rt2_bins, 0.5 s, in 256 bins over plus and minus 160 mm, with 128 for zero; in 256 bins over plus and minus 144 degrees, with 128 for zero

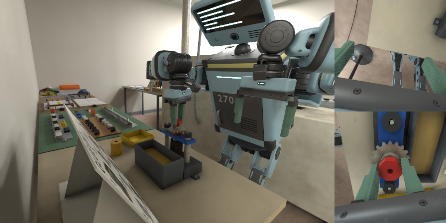R 472 -2 182, 0 0 -100, 97 25 0, 34. L 424 272 233, 1 -2 -100, 0 -100 2, 110. Base. Camera 873 472 369, -58 -78 -24, -80 59 2

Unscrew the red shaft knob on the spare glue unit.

0 128 128 128 128 128 182 204 128 128 128 128 128 128 0 128 128 128
